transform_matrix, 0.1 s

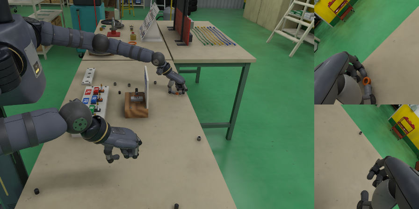R 399 -419 124, 6 1 -100, 96 26 6, 15, tips 17 26 106, 17 68 108, 7 44 74, -10 40 66, -21 39 59. L 753 129 -3, 5 -2 -100, -93 35 -6, 9, tips 18 -29 107, 18 -63 108, 6 -44 74, -10 -40 66, -22 -39 60. Base. Camera 352 -926 621, 23 82 -52, 97 -24 3
right matrix: -0.257 0.965 0.061 0.399 0.967 0.256 0.010 -0.419 -0.006 0.062 -0.998 0.124; gripper: 0.015; thumb: 0.017 0.026 0.106; index: 0.017 0.068 0.108; middle: 0.007 0.044 0.074; ring: -0.010 0.040 0.066; little: -0.021 0.039 0.059
left matrix: -0.354 -0.934 0.052 0.753 -0.935 0.353 -0.021 0.129 0.001 -0.056 -0.998 -0.003; gripper: 0.009; thumb: 0.018 -0.029 0.107; index: 0.018 -0.063 0.108; middle: 0.006 -0.044 0.074; ring: -0.010 -0.040 0.066; little: -0.022 -0.039 0.060
base: 0.000 0.000 0.000

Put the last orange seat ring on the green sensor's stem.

right matrix: -0.257 0.965 0.061 0.399 0.966 0.256 0.010 -0.419 -0.006 0.062 -0.998 0.124; gripper: 0.014; thumb: 0.017 0.025 0.107; index: 0.018 0.067 0.108; middle: 0.007 0.043 0.073
left matrix: -0.354 -0.934 0.053 0.753 -0.935 0.353 -0.021 0.129 0.001 -0.057 -0.998 -0.004; gripper: 0.006; thumb: 0.018 -0.031 0.107; index: 0.018 -0.059 0.108; little: -0.022 -0.040 0.059
